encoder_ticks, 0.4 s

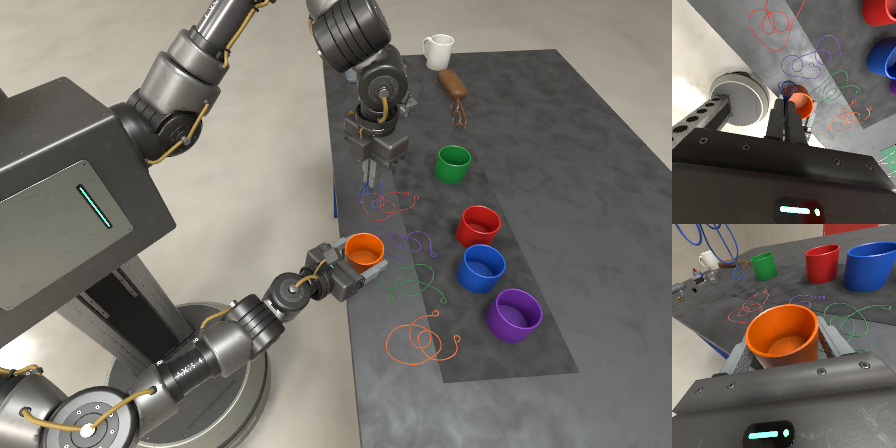R joints 67 -21 -95 67 -6 -10 -109, 438 407 40, 13 96 -25, 99 -13 0, 79. L joints -14 135 13 118 -62 34 40, 397 463 187, 0 1 -100, 99 -14 -1, 4. Torso joints 644. Camera 685 32 679, -42 48 -77, 76 65 -1
2811,1814,964,2816,1978,1930,806,79,1890,3583,2194,3394,1341,2436,2500,4,644

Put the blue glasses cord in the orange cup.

2811,1814,964,2816,1978,1930,806,73,1755,3603,2357,3388,1339,2412,2612,5,644
